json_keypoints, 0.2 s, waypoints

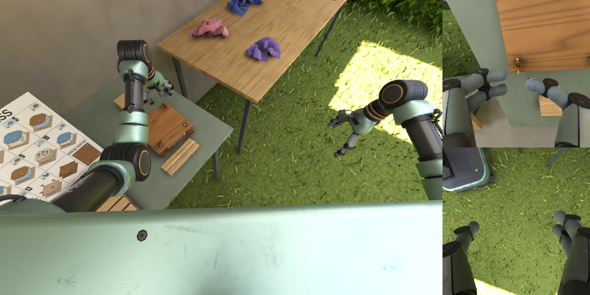R 432 -443 101, 0 17 -99, 98 -20 -4, 112, tips 0 -65 146, 12 64 147, -12 64 147. L 636 232 113, 17 0 -99, -57 82 -10, 24, tips 0 22 129, 12 -20 131, -12 -20 130. Base. Camera 118 -3 682, 45 -1 -90, -3 -100 0
{"right": {"points": [432.4, -463.4, 218.8, 367.3, -429.5, 103.1, 496.6, -456.4, 97.9], "thumb": [0.0, -65.4, 146.0], "index": [11.5, 63.8, 147.0], "middle": [-11.5, 63.9, 147.1]}, "left": {"points": [616.2, 231.7, 230.9, 623.6, 249.6, 110.4, 648.7, 213.5, 114.7], "thumb": [0.0, 21.5, 129.3], "index": [11.5, -19.8, 130.6], "middle": [-11.5, -19.6, 130.5]}, "base": [0.0, 0.0, 0.000]}

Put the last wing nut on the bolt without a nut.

{"right": {"points": [430.6, -538.1, 189.6, 400.0, -460.7, 88.4, 502.0, -486.5, 92.6], "thumb": [0.0, -54.5, 145.5], "index": [11.5, 45.0, 146.4], "middle": [-11.5, 46.0, 146.5]}, "left": {"points": [568.1, 232.3, 252.7, 623.5, 249.8, 145.4, 644.9, 213.4, 159.8], "index": [11.5, -20.0, 130.6], "middle": [-11.5, -19.9, 130.6]}, "base": [-0.4, -0.7, -0.001]}
